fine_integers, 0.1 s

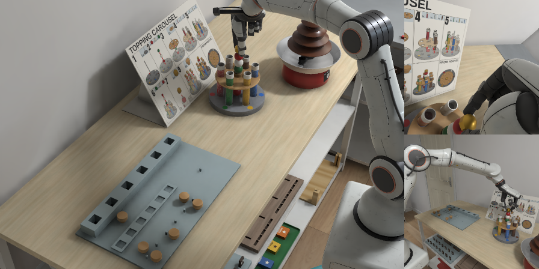R 643 -421 220, -1 0 -100, 45 -89 0, 9, tips 15 45 177, 26 88 179, 9 63 99, -14 59 88, -31 58 80. Base. Camera 114 1178 1290, 29 -70 -66, -92 -39 0
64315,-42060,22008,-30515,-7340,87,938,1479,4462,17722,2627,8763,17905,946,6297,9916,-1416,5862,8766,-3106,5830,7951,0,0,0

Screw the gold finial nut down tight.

64277,-42041,22067,-30507,-7324,111,0,2404,5754,17303,2327,7563,17505,944,6287,9916,-1421,5861,8763,-3072,5831,7968,-13,-19,0
